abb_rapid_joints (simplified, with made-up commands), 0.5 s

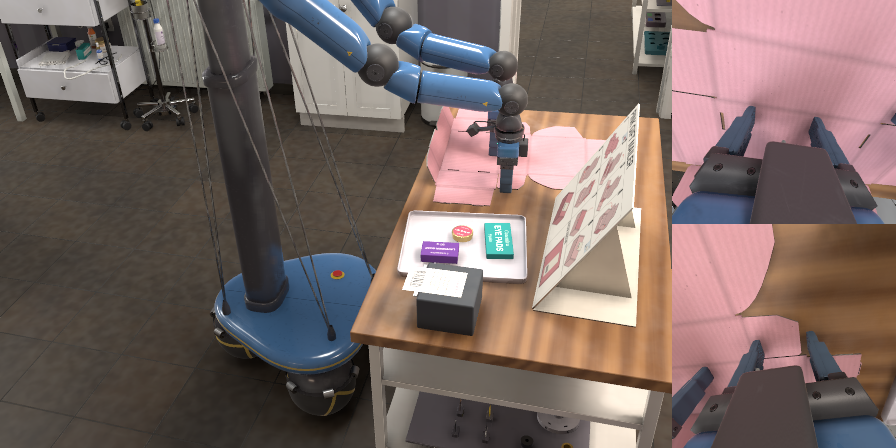R joints -7 41 39 3 -80 4, 646 -131 14, 0 6 -100, 4 -100 -6, 62. L joints -17 36 49 1 -86 17, 602 52 15, -3 0 -100, 0 -100 0, 78. Torso joints 763. Base. Camera 738 -1763 990, -26 79 -56, 96 27 -8
T_ROB_R: MoveAbsJ [-7.2,41.0,39.1,3.4,-79.9,4.0], v10, fine, tool0;
T_ROB_R: g_MoveTo 62.1;
T_ROB_L: MoveAbsJ [-17.1,35.9,48.6,0.6,-86.4,17.1], v10, fine, tool0;
T_ROB_L: g_MoveTo 78.3;
Set_torso [762.7];
Set_base [0.0,0.0,0.0];

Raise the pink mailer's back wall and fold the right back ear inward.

T_ROB_R: MoveAbsJ [-8.4,39.6,41.1,3.5,-78.0,5.0], v30, fine, tool0;
T_ROB_R: g_MoveTo 61.8;
T_ROB_L: MoveAbsJ [-16.9,36.7,45.6,0.9,-85.1,16.6], v30, fine, tool0;
Set_torso [761.8];
Set_base [-0.1,0.1,0.0];
